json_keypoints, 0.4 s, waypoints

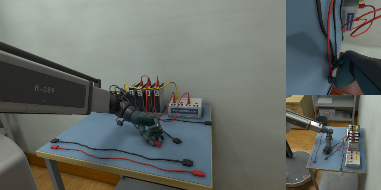R 533 -155 10, -59 -53 -60, 66 -75 1, 3, tips 13 33 123, 15 65 123, 6 37 87, -9 31 78, -18 32 70. Base. Camera 1 -329 386, 88 35 -31, 34 -94 -9
{"arm": {"points": [604.2, -91.4, 82.4, 525.2, -146.7, 10.1, 540.7, -164.0, 10.2], "thumb": [12.6, 32.7, 122.5], "index": [15.3, 65.2, 122.6], "middle": [6.1, 36.7, 86.8], "ring": [-8.7, 31.4, 78.0], "little": [-18.5, 32.1, 70.3]}, "base": [0.0, 0.0, 0.000]}

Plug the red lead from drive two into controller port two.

{"arm": {"points": [603.7, -91.6, 80.1, 525.7, -147.9, 7.7, 539.0, -162.8, 7.7], "thumb": [15.5, 40.3, 121.7], "index": [15.8, 62.3, 122.1], "middle": [6.0, 36.3, 86.1], "ring": [-8.8, 31.3, 77.5], "little": [-18.3, 32.4, 71.2]}, "base": [-0.1, 0.0, 0.000]}
